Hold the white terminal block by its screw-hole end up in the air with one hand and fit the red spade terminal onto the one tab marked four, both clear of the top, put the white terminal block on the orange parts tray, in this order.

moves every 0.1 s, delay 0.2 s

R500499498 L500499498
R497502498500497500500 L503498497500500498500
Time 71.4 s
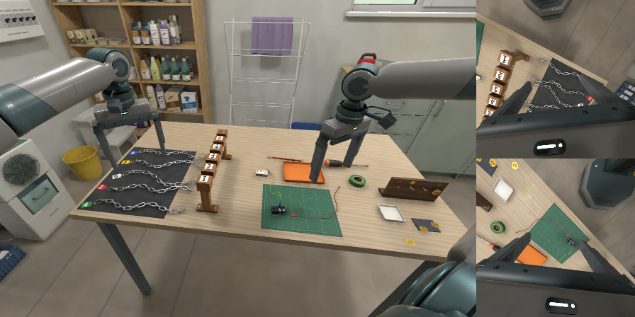C537 R572609372500600500412500453128e637526318 L429602379500600500412500453128e402545299

R493507498500493500500 L509495496500500496500
R484517499500485500500 L521491494500501491500
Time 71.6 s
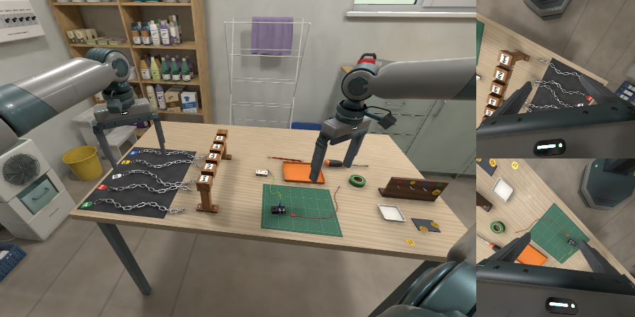C537 R572609372500600500412500453128e637526318 L429602379500600500412500453128e402545299

R475529499500477500500 L535487492500501486500
R467540500500470500500 L546483490500502482500
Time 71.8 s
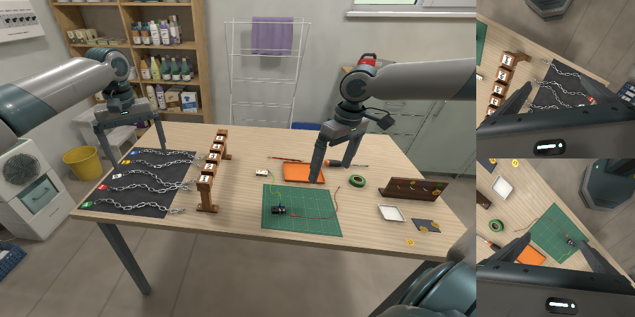C537 R571610372500600500414500450128e636526319 L431601378502600500412502453128e401546298

R462548500500467500460 L552480488500502479460
R461553501501467500460 L554479488500502478460
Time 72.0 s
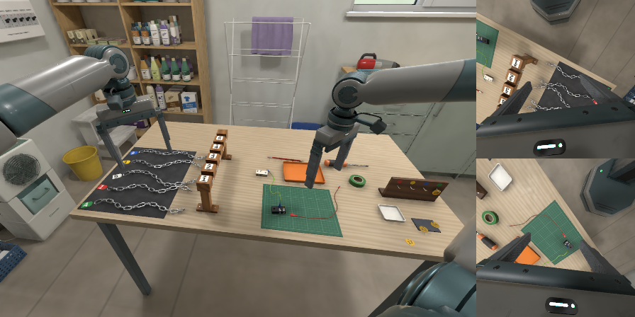C537 R567615372500600500421500439128e634525322 L437599378510599500412509454128e401546298

R463556501501470500460 L553479488499501478460
R468557501501473501460 L549479488499501479460e500509501
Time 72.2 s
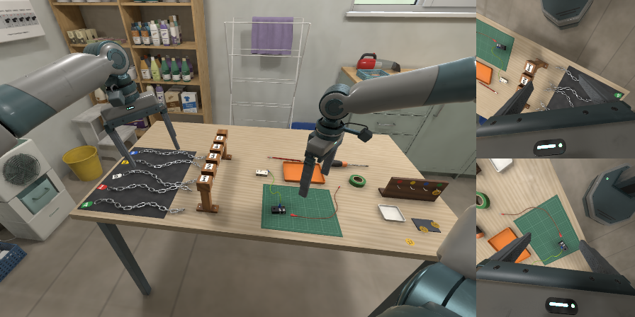C537 R561623373501600499433500425110e628523327 L445596376521598500413519455105e400547298

R474556501500475501460 L544481489499501482460e502510502
R481553501500478502460 L536484490500501484469e500510502
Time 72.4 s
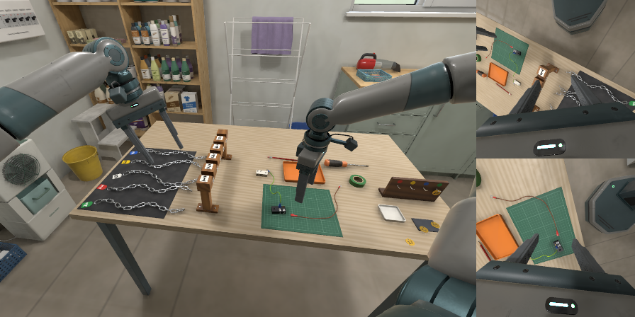C537 R556632373502600500447501415072e621523334 L454593374533595499415529455065e400549298

R488548500500481502500 L530487492500501487500
R493540500501484502500 L522490494500501490500
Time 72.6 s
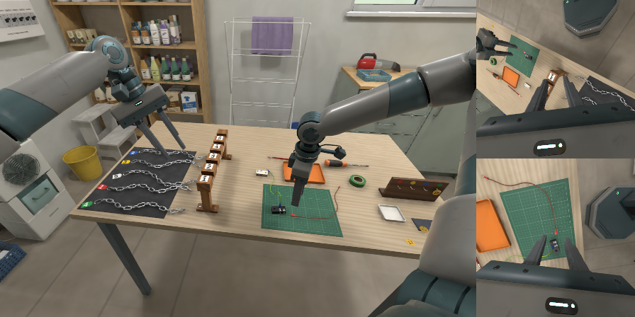C537 R552641373502600499459500409033e615524340 L461590373542591499418537456025e400550298

R497529499501489501500 L515493495500501493500
R498517499501493501500 L509495496
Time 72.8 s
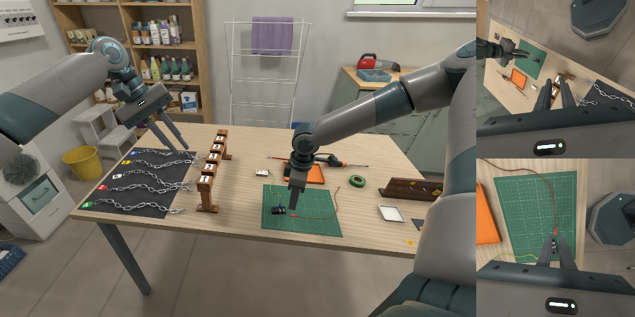C537 R550649374501600499468499405017e610528344 L465589372548588498421542456020e399552298

R499508499
hold
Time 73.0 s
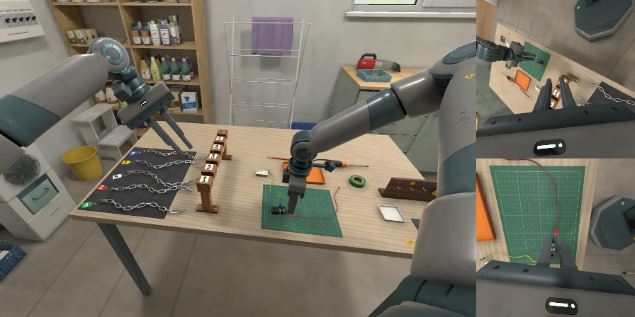C537 R549653374500600499473500404017e608530346 L467588371550586498422544456020e399554298

hold
hold
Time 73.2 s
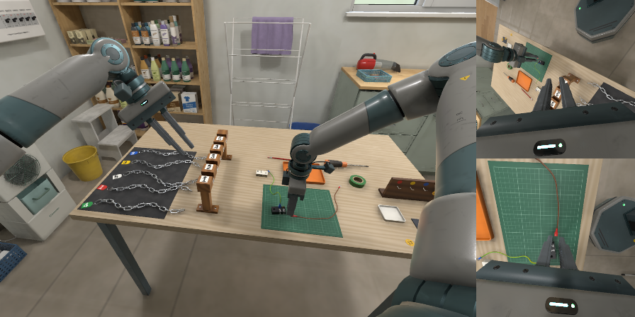C537 R549655374500600500476500403017e608531347 L468588371552586498422546457020e399554298

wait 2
R500498498 L500498498
R500498497 L500498497
hold
L499498497
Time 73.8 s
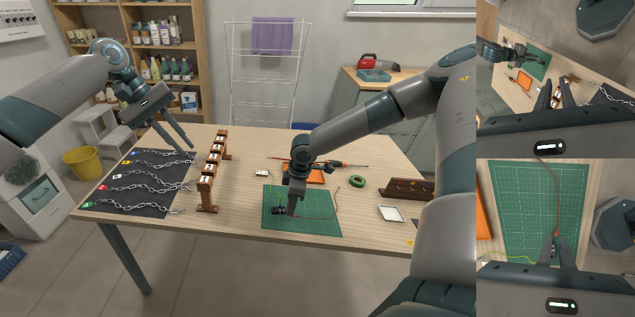C537 R549656374500600500476500403017e608531347 L469588371552586498422546457020e399554298

R500498498
hold
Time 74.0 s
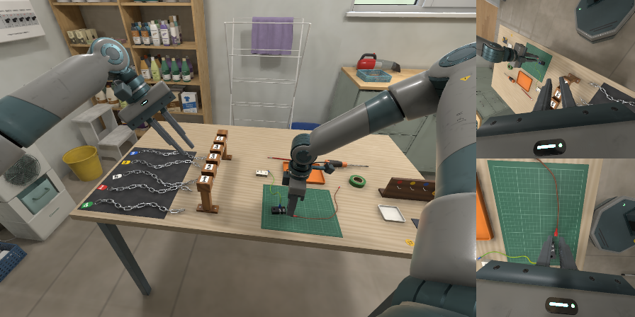C537 R549656374500600500476500403017e608531347 L469587371552586498422546457020e399554298

hold
L500499498
R500500498
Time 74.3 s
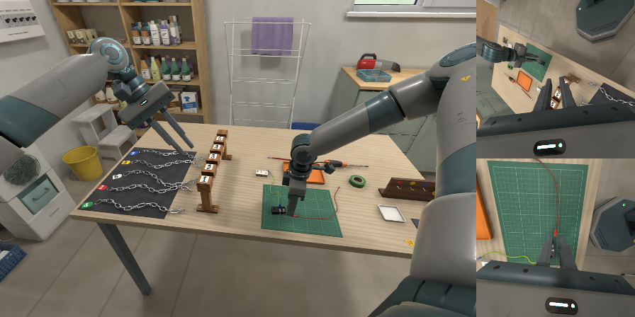C537 R549655373500600500476500403017e608531347 L468587371552586498422546457020e399554298

R500501498
R500505498
R500509499
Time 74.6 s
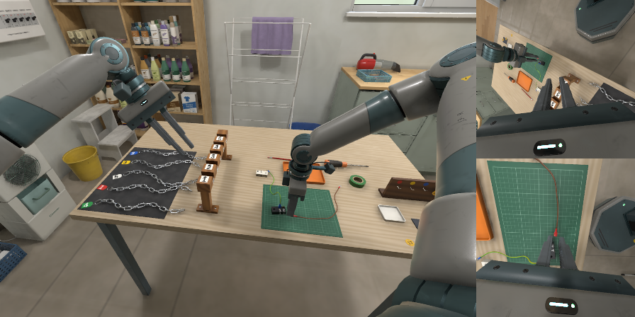C537 R549655373500600500476500403017e608531347 L468587371552586498422546457020e399554298

R500511499
R500511499
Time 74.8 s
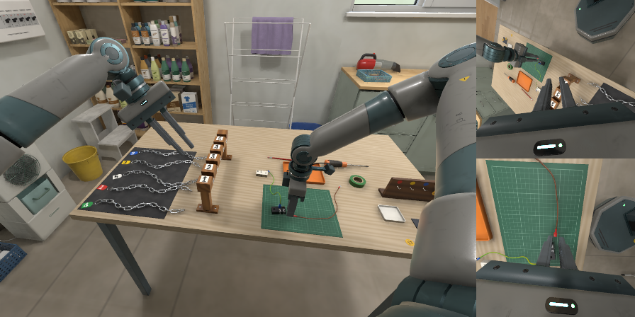C537 R549656373500600500476500403017e608532347 L469587371552586498422546457020e399554298

R499509499
R500506499
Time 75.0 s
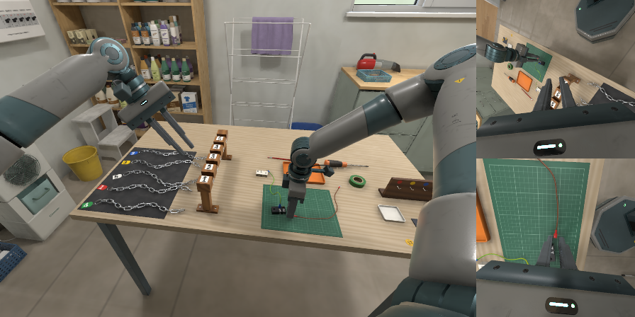C537 R550659373500600500476500403017e607533348 L469587371552586498422546457020e399554298

R500503499
hold
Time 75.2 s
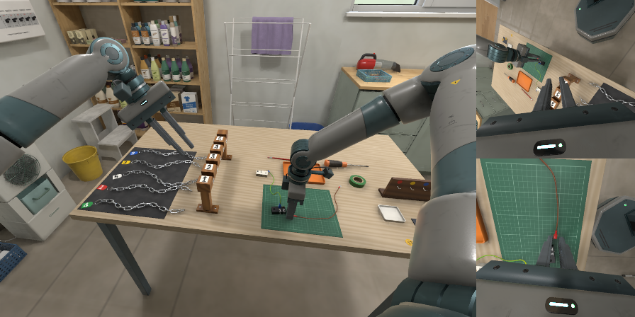C537 R549660373500600500476500403017e606533349 L469587371552586498422546457020e399554298

hold
hold
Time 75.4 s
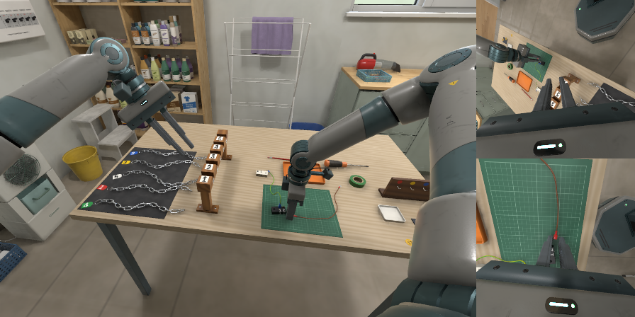C537 R550661373500600500476500403017e606534349 L469587371552586498422546457020e399554298

R499499499500500500483
hold
hold
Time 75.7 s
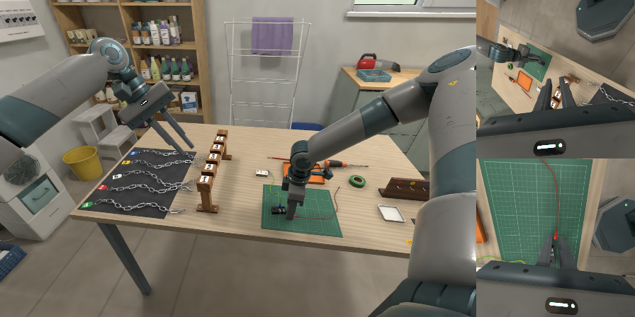C537 R550661373500600500476500403017e606534349 L469587371552586498422546457020e399554298

hold
hold
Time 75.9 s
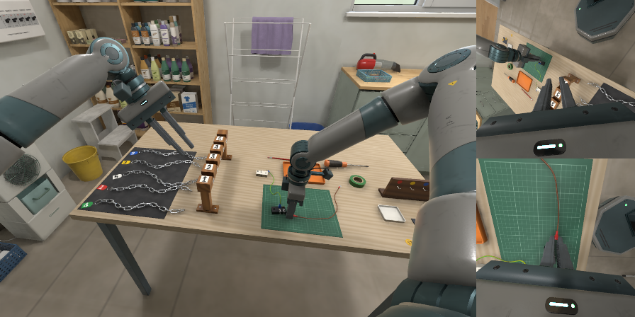C537 R549661373500600500476500403008e606534349 L469587371552586498422546457020e399554298

hold
R500493498 L499498497
R500485498
R500470499501499500500 L499498496
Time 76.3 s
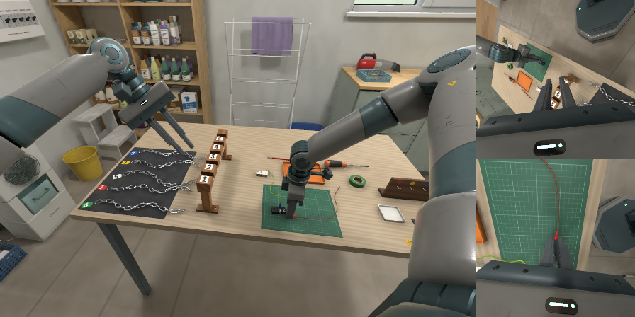C537 R549661373500600500476500403009e606534349 L469587371552586498422546457020e399554298

R499458499501498501500e516486485 L500498497
R494450498504494506500 L504498497500500499500
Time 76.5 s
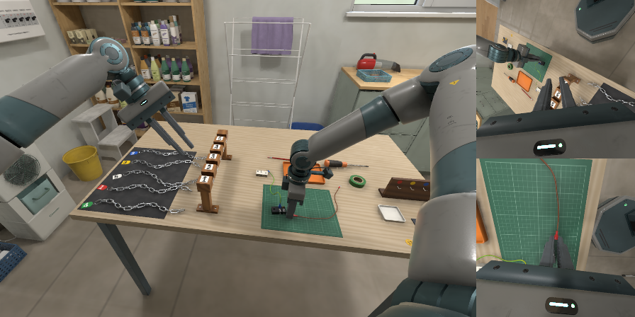C537 R549660373500600500476500403009e606533348 L468587371552586498422546457020e399554298

R489448497507490511500 L509498497500500497500
R484454495511485516500 L514498496500500496500
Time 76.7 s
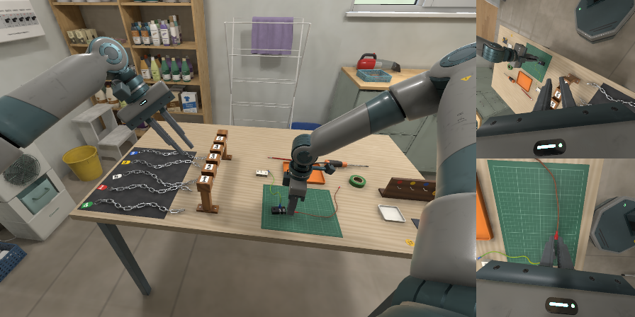C537 R549654373499600501477500403009e609531346 L468587370552586498422546457020e399554297

R481463495514482520500 L517499496500500496500
R479470495515480522500 L518499496500501496500
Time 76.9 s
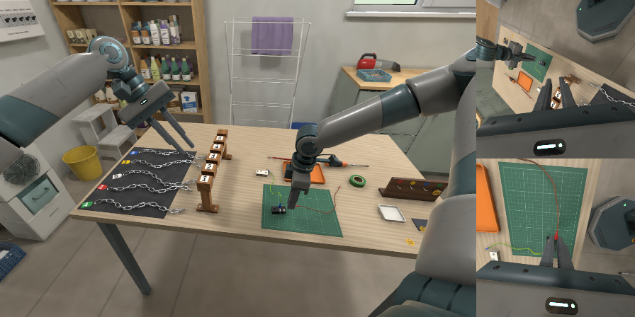C537 R548645373494600504481502402009e616529341 L470586370553585498423547457020e399554298

R478473495516479523500 L519499496500501495500
R478473494516478523500 L519498496500501495500
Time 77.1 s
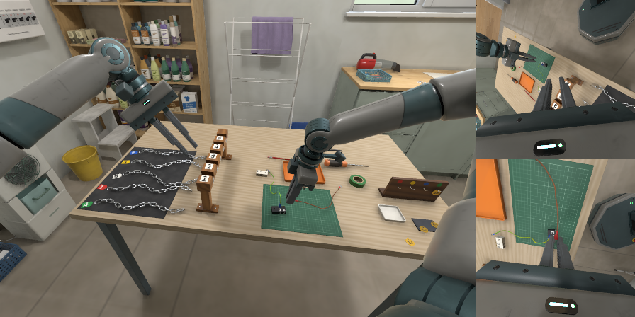C537 R545639373484598509490508401009e624531335 L472586370555584498424548457020e399555298

R477472493516478524500 L519498496500500495500
R477472493516479524500 L519498496500500495500
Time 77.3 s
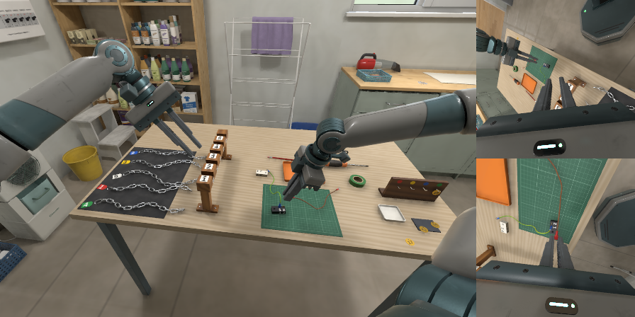C537 R542634372470594515500516401009e633539328 L475586370556583497425550457020e400556299

R478472492516479524500e525583458 L519498496500500495500
R478471491516479524500e515574463 L519498496500500495500
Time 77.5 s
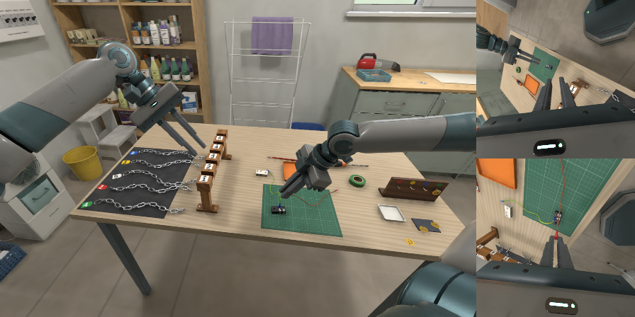C537 R539630372457588518509525403009e641550321 L478586369559581497426552457020e401558299

R479471491516479523500e509563468 L519498496500500495500
R480470490516479524500 L518498495500501495500
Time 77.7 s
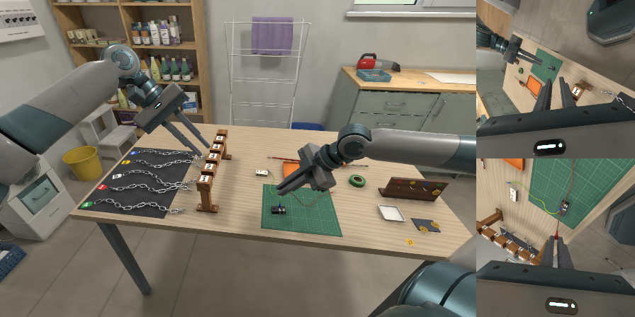C537 R535626371443580520516534408009e646565314 L481586369561579497427554457020e401559299

R480469490516479524500 L518498495500501495500
R481469489516479524500 L518498496500501495500
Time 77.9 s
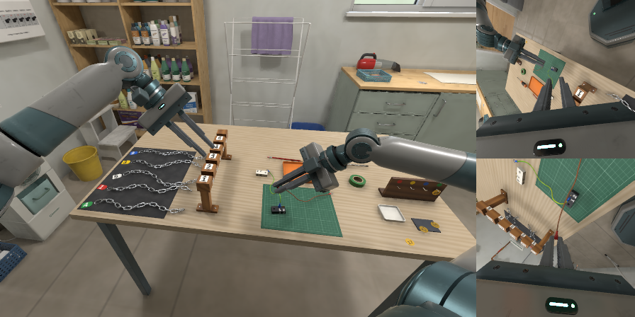C537 R532622369432570519522544413009e648576308 L484586369563578497429556457020e402560300

R481469489516479524500 L519499496500500495500e506504503
R482469488516479524500 L519499496500500495500e507506503
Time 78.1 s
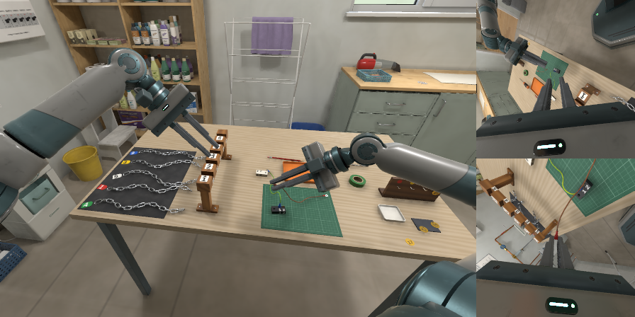C537 R529617368421560516525555420009e648584304 L487586368565576497430558458020e403561300

R482469487516478524500 L519498496500500495500e506506502
R483468487517478524500 L519498496500500495500
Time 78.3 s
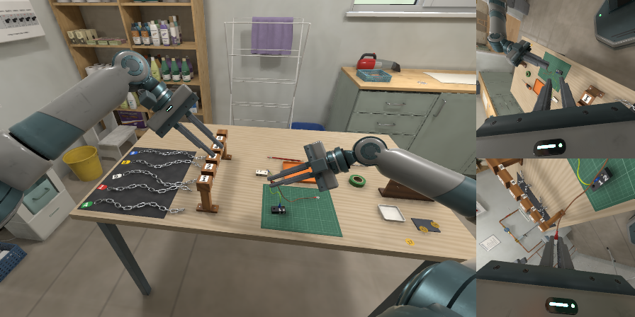C537 R527614367415551512526562426009e646593302 L489586368566575496431559458020e404562301

R483469487517478524500 L519498496500500495500
R484469486517479524500 L519498496500501495500
